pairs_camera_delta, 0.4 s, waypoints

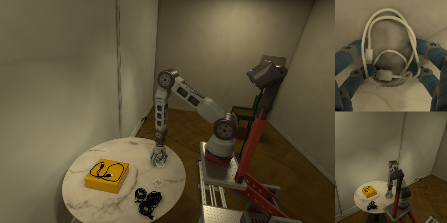R -71 376 1192, -10 91 40, -88 11 -47, 57, tips 19 -40 147, 18 33 147, -18 31 147, -18 -31 147. Base. Camera 835, 9 -91 -39

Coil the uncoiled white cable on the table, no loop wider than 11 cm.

position x=+0 y=+0 z=+0 grip=+69 thumb thumb_x=+0 thumb_y=-33 thumb_z=+0 index index_x=+0 index_y=+43 index_z=-1 middle middle_x=+0 middle_y=+46 middle_z=-2 ring ring_x=+0 ring_y=-50 ring_z=-3 | base forward=+0 left=+0 turn_left=+0.0
